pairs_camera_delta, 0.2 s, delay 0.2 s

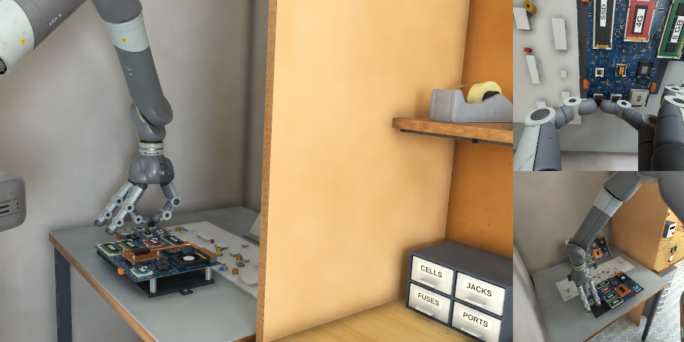R -267 129 1323, -4 98 18, -82 7 -57, 5, tips 0 -16 158, 30 115 166, 0 13 160, -30 121 161. Base. Camera 437, 4 -98 -18

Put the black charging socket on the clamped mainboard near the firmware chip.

position x=+0 y=+1 z=+0 grip=+5 thumb thumb_x=+0 thumb_y=-2 thumb_z=+0 index index_x=+0 index_y=+0 index_z=+0 middle middle_x=+0 middle_y=+3 middle_z=+0 ring ring_x=+0 ring_y=+0 ring_z=+0 | base forward=+0 left=+0 turn_left=+0.0
